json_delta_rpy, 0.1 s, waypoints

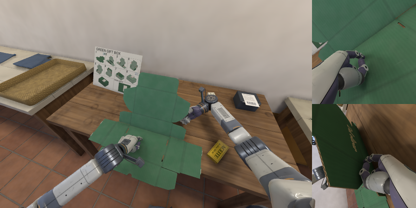R 490 -190 98, -78 62 11, 48 69 -54, 0, tips 33 78 94, 28 110 121, 6 40 64, -10 37 59, -22 38 55. L 412 65 5, 7 -4 -100, -92 37 -8, 0, tips 32 -78 94, 29 -110 122, 6 -41 64, -10 -37 59, -22 -37 55. Base. Head -7 45. Camera 129 -10 602, 71 -9 -70, -12 -99 0

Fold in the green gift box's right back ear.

{"right": {"position": {"x": -10.0, "y": -38.5, "z": -31.2}, "rotation": {"roll": -12.3, "pitch": -5.7, "yaw": -1.2}, "thumb": {"thumb_x": -0.1, "thumb_y": -0.1, "thumb_z": 0.0}, "index": {"index_x": 0.8, "index_y": -0.2, "index_z": 0.2}, "middle": {"middle_x": 0.0, "middle_y": 0.0, "middle_z": -0.1}, "ring": {"ring_x": 0.0, "ring_y": 0.0, "ring_z": -0.1}, "little": {"little_x": 0.1, "little_y": 0.4, "little_z": -0.2}}, "left": {"position": {"x": -3.4, "y": 2.9, "z": -14.0}, "rotation": {"roll": 1.7, "pitch": 2.9, "yaw": 0.2}, "grip": 0.01, "thumb": {"thumb_x": -0.1, "thumb_y": -0.1, "thumb_z": -0.1}, "index": {"index_x": -1.2, "index_y": 19.4, "index_z": 4.2}, "middle": {"middle_x": 0.0, "middle_y": -0.1, "middle_z": 0.0}, "ring": {"ring_x": -0.1, "ring_y": -0.2, "ring_z": -0.1}, "little": {"little_x": 0.8, "little_y": 0.6, "little_z": 0.2}}, "base": {"forward": -0.2, "left": 0.2, "turn_left": 0.0}, "head": {"pan": 0.1, "tilt": -0.7}}
